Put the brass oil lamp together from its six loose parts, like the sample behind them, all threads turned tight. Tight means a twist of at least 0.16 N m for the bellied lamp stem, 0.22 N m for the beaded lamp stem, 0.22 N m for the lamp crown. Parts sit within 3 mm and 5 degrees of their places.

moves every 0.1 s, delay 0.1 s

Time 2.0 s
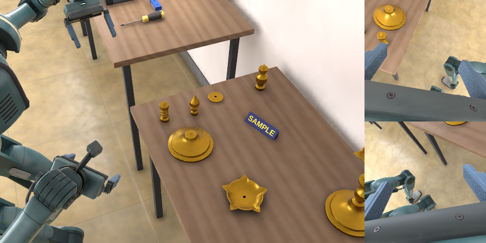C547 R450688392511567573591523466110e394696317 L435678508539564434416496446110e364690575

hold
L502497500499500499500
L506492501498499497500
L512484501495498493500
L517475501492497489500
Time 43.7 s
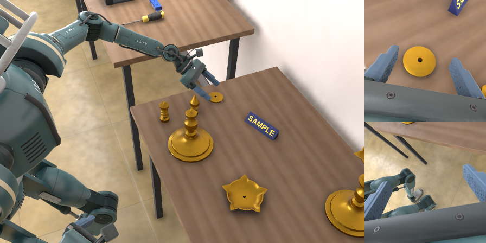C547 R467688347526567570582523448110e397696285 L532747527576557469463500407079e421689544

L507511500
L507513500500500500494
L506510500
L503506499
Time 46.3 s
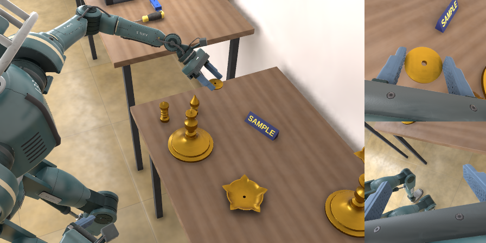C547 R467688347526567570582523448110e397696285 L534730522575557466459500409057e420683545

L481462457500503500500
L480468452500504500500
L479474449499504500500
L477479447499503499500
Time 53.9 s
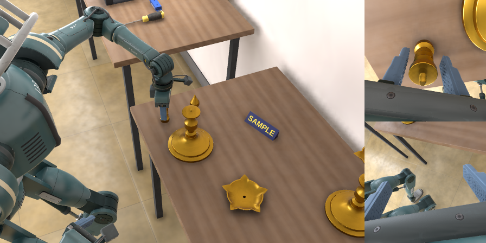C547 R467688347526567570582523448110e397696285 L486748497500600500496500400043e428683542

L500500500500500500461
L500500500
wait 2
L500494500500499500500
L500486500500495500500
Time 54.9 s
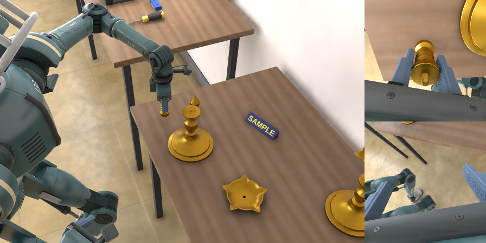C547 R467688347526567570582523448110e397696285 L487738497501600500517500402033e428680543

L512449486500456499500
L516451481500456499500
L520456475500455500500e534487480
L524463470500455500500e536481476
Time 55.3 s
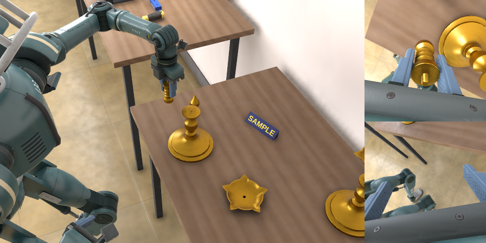C547 R467688347526567570582523448110e397696285 L492716491500600500573500431033e437676539

Re499500500 L527468467500456499500e535477472
L528474465500457498500e532475470
L525485468500462499500e525478473
L520495474500469499500e518481477
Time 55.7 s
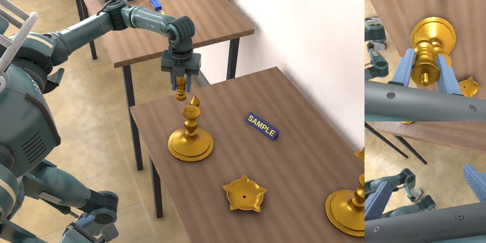C547 R467688347526567570582523448110e397696285 L503701477500600500600500491033e452667527

L514503483500478499500
L507507491499486499500
L502506497499493499500
hold
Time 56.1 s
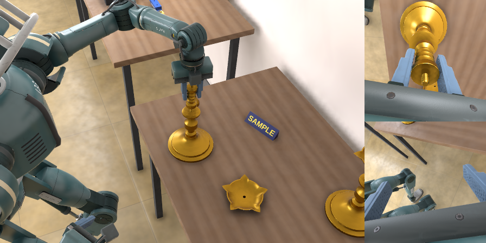C547 R467688347526567570582523448110e397696285 L510702468500600500596500527033e458663519

L500499500500500500500
hold
hold
L500500499
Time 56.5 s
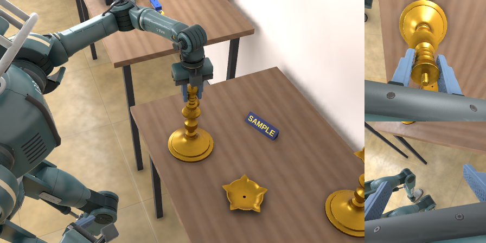C547 R467688347526567570582523448110e397696285 L510702468500600500596500529033e458663519

L500501499
L499502499499500501500
L499503499
L500502500
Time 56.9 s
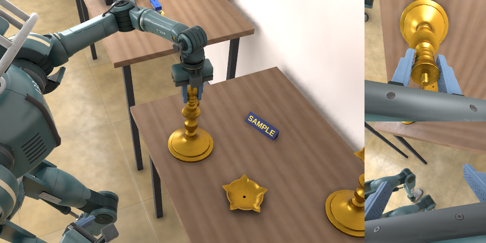C547 R467688347526567570582523448110e397696285 L510703468499600499596501529033e458663519

L500502500
L500502500
L500503500
L499503500
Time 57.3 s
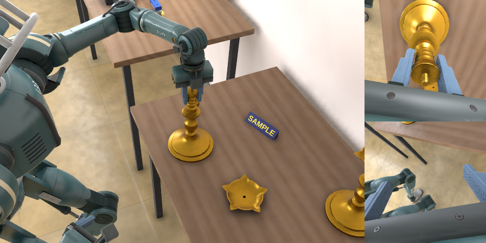C547 R467688347526567570582523448110e397696285 L510705468499600499596501529033e458664519

L499502500
hold
hold
L501500500500524500500
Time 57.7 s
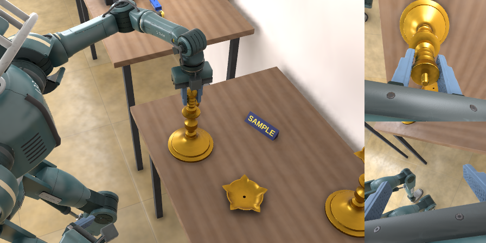C547 R467688347526567570582523448110e397696285 L509706468500600499596501529033e458665520

L501500500500549501500
L501500500500558501500
L500500499500558501500
L500500500501558501500
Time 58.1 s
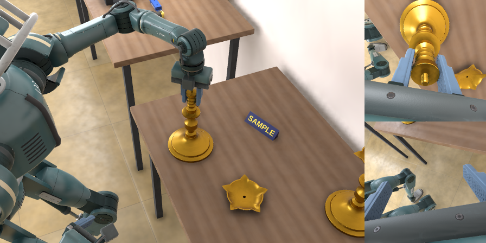C547 R467688347526567570582523448110e397696285 L510706468500600499592499461033e458665520

L500500500501559501500
L500500500501558501500
L500500500501558501500
L500500500501558501500
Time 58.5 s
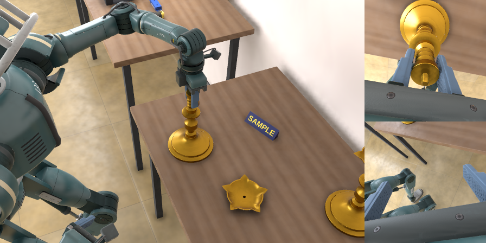C547 R467688347526567570582523448110e397696285 L510706468500600498529498404033e458666520

L500500500502558501500
L500500500502558501500e501496498
L500500500501558500500
L500500500501559500500
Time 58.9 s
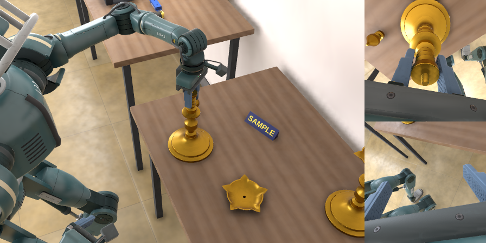C547 R467688347526567570582523448110e397696285 L509706468499600499444498417033e458666519

L500500500501558500500
L500500500501558500500
L500499501501558500500
L500499501500558500500
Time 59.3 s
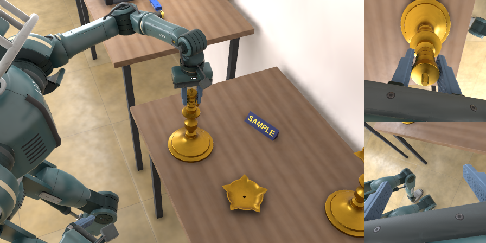C547 R467688347526567570582523448110e397696284 L509706468499600499400499490033e458667519

L500499500500558501500
L500499500500559501500
L500499501500558501500
L500498501501558501500
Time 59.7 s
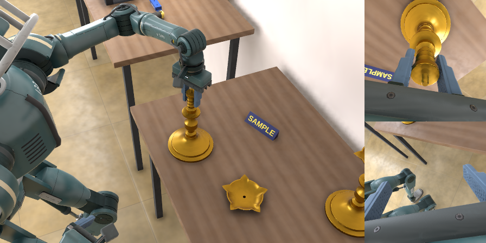C547 R467688347526567570582523448110e397696284 L509706468500600499430501571033e458668520

L500498501501558501500
L501498500501558501500
L501497500501554501500e500496500
L501497500501534500500
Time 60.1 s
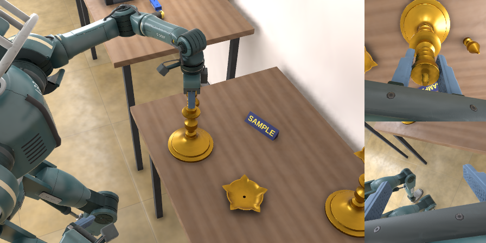C547 R467688347526567570582523448110e397696284 L509706468500600498509502600033e458668519

hold
hold
hold
L500499500500500500500
hold
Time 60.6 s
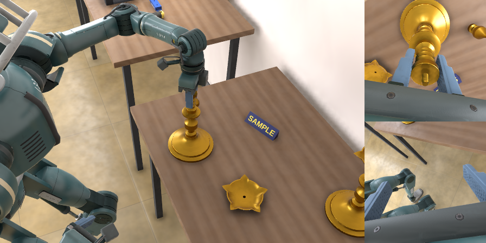C547 R467688347526567570582523448110e397696285 L509706468499600498528502596033e458668520

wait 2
L501498500501475500510
L501499500501450500508
L501499500500442499500
L500501500500442499500
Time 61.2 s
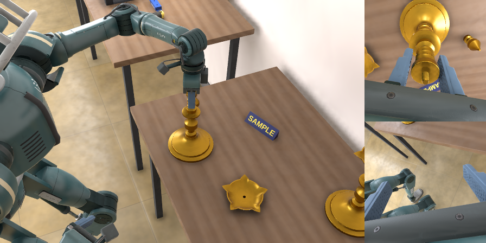C547 R467688347526567570582523448110e397696285 L510705468499600499492501600042e459667519

L500501500500441500500
L500501500500442500500
L499501500500442499500e500497500
L499501500500441499500
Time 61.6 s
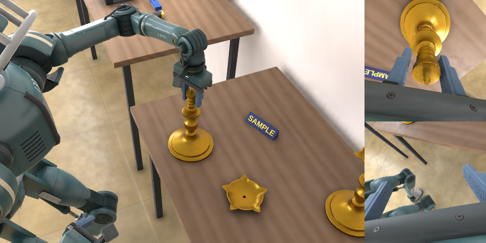C547 R467688347526567570582523448110e397696285 L510706468499600499418500557041e459668519

L500500500499441499500
L500500500499441499500
L500500500500442500500
L500500500500442500500
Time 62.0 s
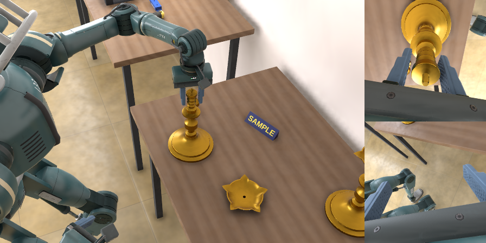C547 R467688347526567570582523448110e397696285 L510706468500600499404500472041e458667520

L500500500500442499500e499496501
L500500500500441499500
L500499500500441499500
L500500500500441500500
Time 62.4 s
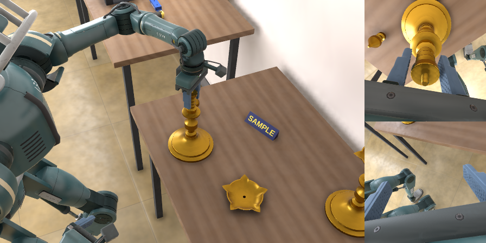C547 R467688347526567570582523448110e397696285 L510706468500600499461499408041e458666520

L500500500500442500500
L500500500500442499500
L500500500500442499500
L500500500500442499500e499497501
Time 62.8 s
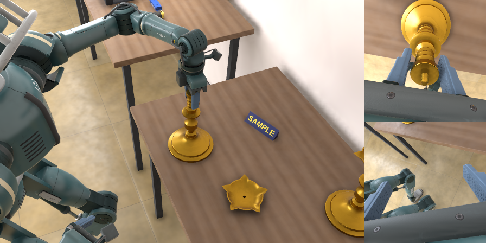C547 R467688347526567570582523448110e397696285 L510706468499600499547500412041e458667519

L500500500500442499500
L500500500500441499500
L500500500499441500500
L500500500499450500460
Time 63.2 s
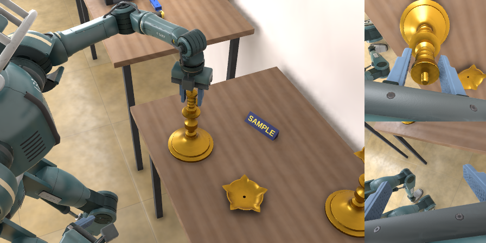C547 R467688347526567570582523448110e397696285 L510706468500600500598500482041e458666520

L500500500500491500500
L500500500500535500500
L501500500500556500500
L500500500500560500500
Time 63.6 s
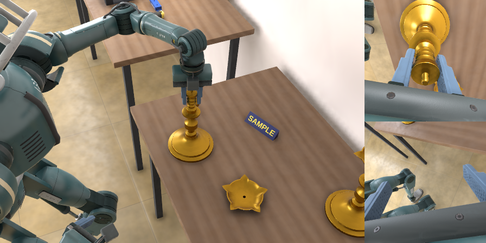C547 R467688347526567570582523448110e397696285 L509706468500600499600500497033e458667520

L500500500501559501500
L501500500501558501500
L500500500500559501500e499497501
L500500500501560501500
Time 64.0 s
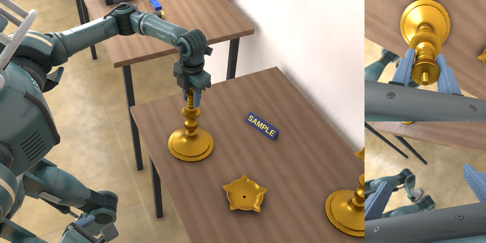C547 R467688347526567570582523448110e397696285 L509706468500600499560499420032e458667520

L500500500501559501500
L501500500501559501500
L501500500501559501500
L501500500501559500500
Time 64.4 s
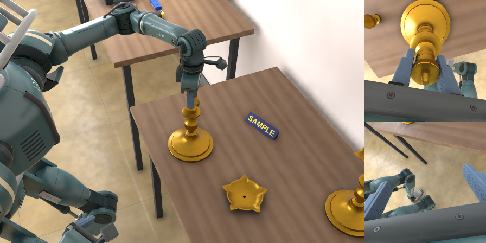C547 R467688347526567570582523448110e397696285 L509706468500600499475499403032e458667520

L501500500501559500500
L501500500501559501500
L501500500501559500500
L501500500500559500500
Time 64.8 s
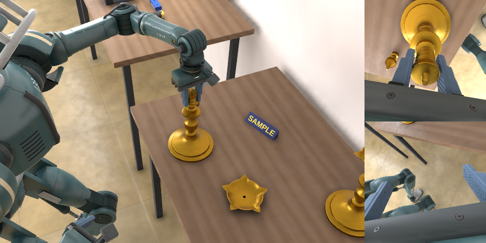C547 R467688347526567570582523448110e397696285 L509706468499600499409499460032e458667519

L501500500500559500500
L500500500501559500500
L500500500501559501500
L500500500501559501500
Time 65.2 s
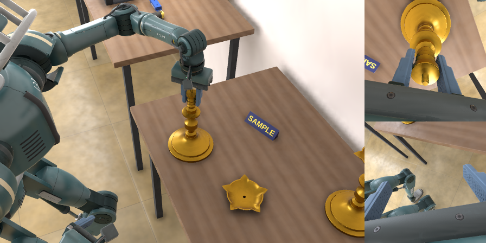C547 R467688347526567570582523448110e397696285 L510706468500600499411500546032e458668520

L500500500501559501500
L500500500501559501500
L500500500501559501500
L500500500501555501500
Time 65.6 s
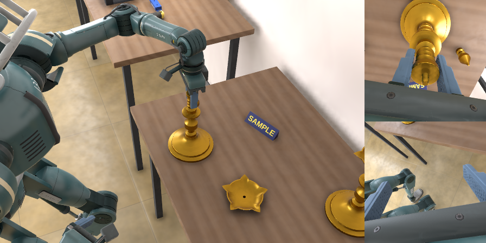C547 R467688347526567570582523448110e397696285 L510706468500600498481502598032e458668520

L500500500501534501500
L500500500501512500500
L500500500501502500500
hold
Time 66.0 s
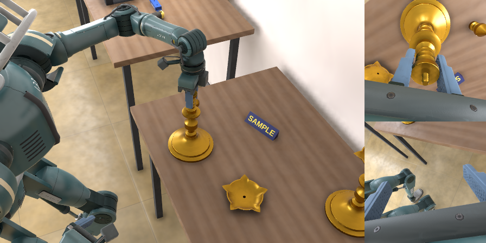C547 R467688347526567570582523448110e397696285 L510706468500600498533502594032e458668520

hold
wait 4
L500500500501475500510
L500500500501450500508
L500500500501442500500e500496499
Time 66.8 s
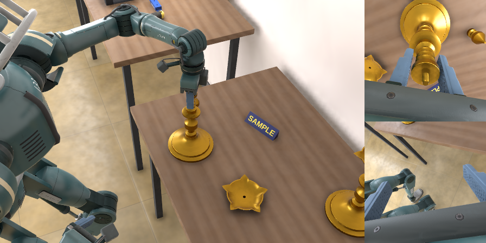C547 R467688347526567570582523448110e397696285 L510706468500600499507501600041e458668519

L500500500500442499500
L500500500500441499500
L500500500500441499500
L500500500499441500500
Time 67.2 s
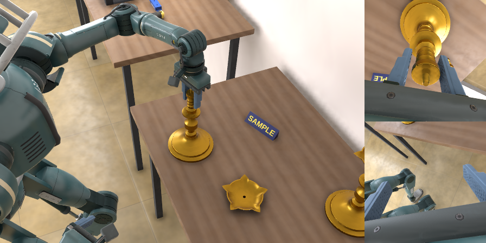C547 R467688347526567570582522448110e397696285 L510706468500600500427500568040e458667519

L499500500499441500500
L499500500500441499500
L500500500500442499500
L500500500500441500500e499496501
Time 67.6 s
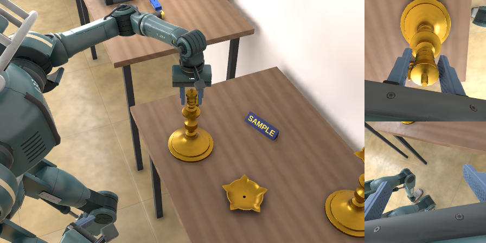C547 R467688347526567570582523448110e397696285 L509706468500600499401500486040e458668519

L500500500500441500500
L500500500500441499500
L500501500500441499500
L501500500500441499500
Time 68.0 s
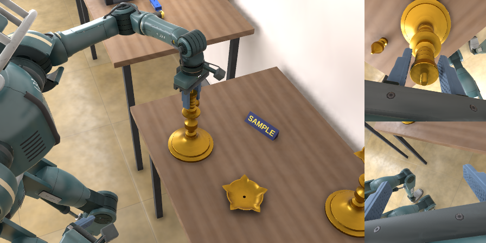C547 R467689347526567570582523448110e397696285 L509706468499600499450499414040e458667519

L500500500500441499500
L500500500500441499500
L500500500499441500500e499498501
L500500500499441500500
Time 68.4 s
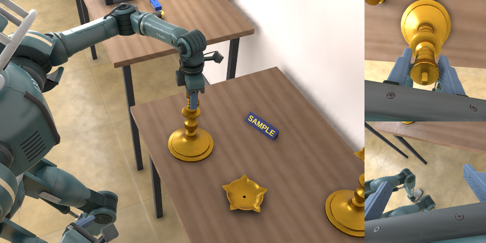C547 R467688347526567570582523448110e397696285 L509706468500600499536500407040e458667519

L500500500500441499500
L500499500500441499500
L500500500500441500500
L500500500500441500500e499497501
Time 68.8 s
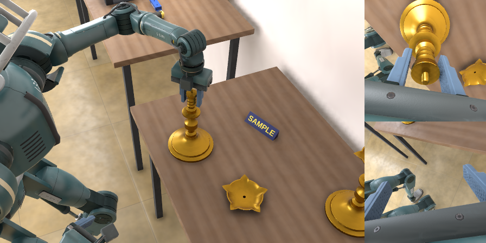C547 R467688347526567570582523448110e397696285 L509706468500600499595500470040e458667520

L500500499500449500460
L500500500500491500500
L500501500500535500500
L500501500500555500500
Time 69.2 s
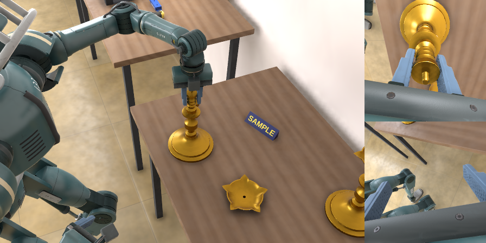C547 R467688347526567570582523448110e397696285 L509706467500600499600501508033e458666520

L500501500500560501500
L500501500501559501500
L500501500501559501500
L500501500501559501500
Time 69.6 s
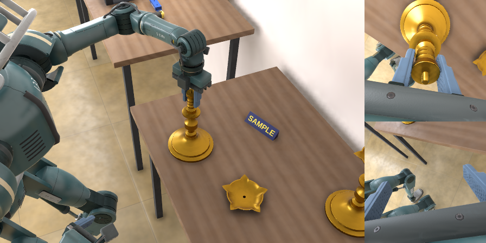C547 R467688347526567570582523448110e397696285 L509706468500600499569499427032e458667520

L500501500501559501500
L501501500501559501500
L501501500501559501500
L501501500501559501500
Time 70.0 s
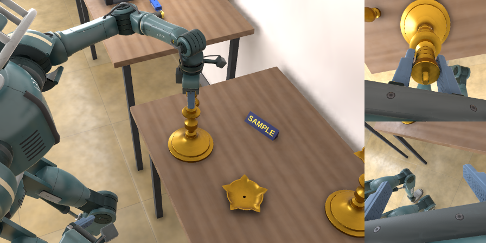C547 R467688347526567570582523448110e397696285 L509706468500600499486499401032e458667520

L501501499501559501500
L501501499501559500500
L501501499501559500500
L500501499501559500500
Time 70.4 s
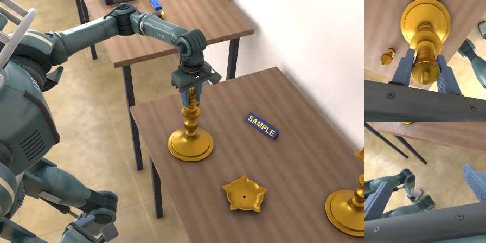C547 R467688347526567570582523448110e397696285 L509706468500600499414499449032e458668520

L500501498501559500500
L500501498501559501500
L500501498501559501500
L500501498501560501500
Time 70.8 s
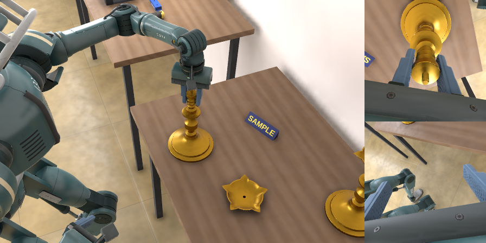C547 R467688347526567570582523448110e397696285 L510706468500600499406500535032e458668520

L499501498501560501500
L499501499501560501500
L499501499501559501500
L499501499501559501500
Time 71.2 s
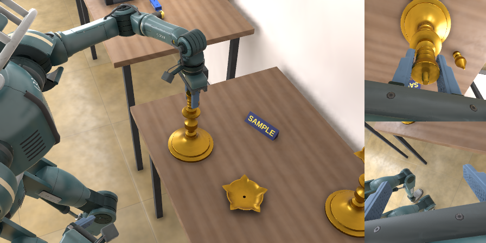C547 R467688347526567570582523448110e397696285 L510706468500600498470502595032e458668520

L499501499501555501500
L499501499502534501500
hold
L499501500501502500500
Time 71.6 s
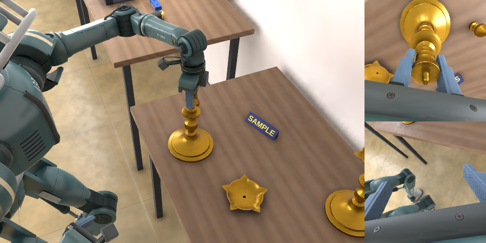C547 R467688347526567570582523448110e397696285 L510706468499600498532502595032e458668519

hold
hold
L500500500500500500500
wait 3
L499500500501475500510
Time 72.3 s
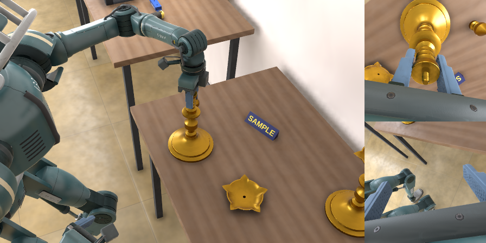C547 R467688347526567570582523448110e397696285 L510706468499600498533502594032e458668519

L499500500501450500508
L499500500500441499500
L500500500500441499500
L500500500500441500500
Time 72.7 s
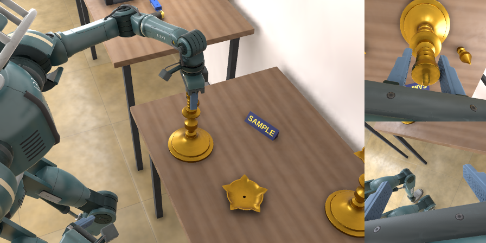C547 R467688347526567570582523448110e397696285 L509706468500600499463501593040e458669519

L500500500500441500500
L500500500500441499500
L500500500500442499500e500498501
L500500500500441499500
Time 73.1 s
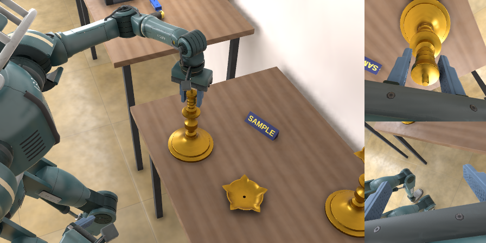C547 R467688347526567570582523448110e397696285 L509706468499600499405500530040e459669519

L500500500499440499500
L500500500499441499500
L500500500500442500500
L500500500500441500500e501498500
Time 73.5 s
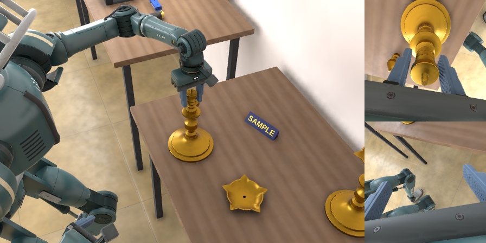C547 R467688347526567570582523448110e397696285 L509706468500600499417499444040e458669519

L500500500500441499500
L500500500500441499500
L500500500500441500500
L500500500500441500500
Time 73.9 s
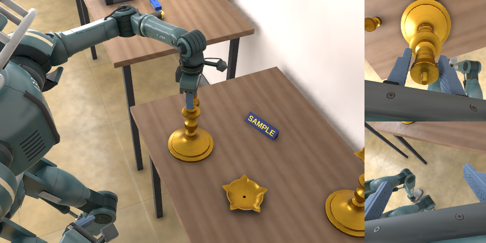C547 R467688347526567570582523448110e397696285 L509706468500600499492499400040e458669519

L500500500500441499500e500498501
L500501500500441499500
L500500500499442499500
L500500500499441499500
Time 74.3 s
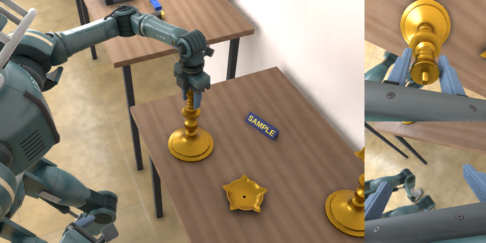C547 R467688347526567570582523448110e397696285 L509706468500600499573500431040e459668519

L500500500500440500500
L500500500500440500500e502498499
L500500500500449500460
L500500500500491500500
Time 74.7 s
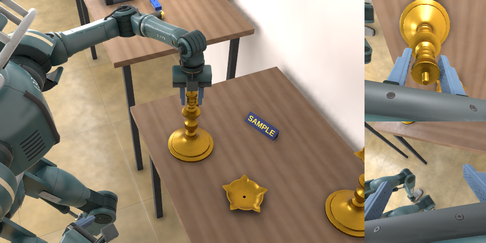C547 R467688347526567570582523448110e396696285 L509706468500600499599500513040e459669519

L500500500500536500500
L500500500500555501500
L500500500500559501500
L500500500500559500500
